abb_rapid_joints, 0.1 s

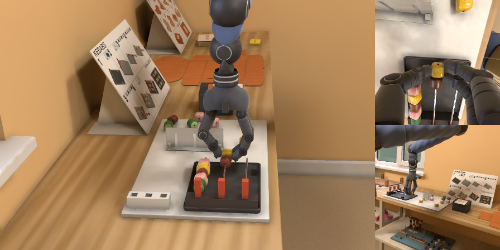R joints 106 10 -112 116 -66 5 -3, 578 98 65, 0 1 -100, -95 -31 0, 22, tips 0 -22 176, 15 22 178, -15 22 178. Torso joints 712. Base. Camera 147 1182 651, 41 -82 -40, -90 -43 -4
MoveAbsJ [105.7,9.6,-112.3,116.5,-65.5,5.2,-3.2], vmax, fine, tool0;
g_MoveTo 21.9;
Set_thumb [0.0,-22.3,175.9];
Set_index [15.2,22.0,177.9];
Set_middle [-15.2,22.2,177.7];
Set_torso [712.4];
Set_base [0.0,0.0,0.0];

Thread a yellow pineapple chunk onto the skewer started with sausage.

MoveAbsJ [105.6,9.1,-112.2,116.2,-65.6,5.2,-2.9], vmax, fine, tool0;
g_MoveTo 6.9;
Set_thumb [0.0,-9.7,171.3];
Set_index [15.2,12.1,174.9];
Set_middle [-15.2,13.0,174.7];
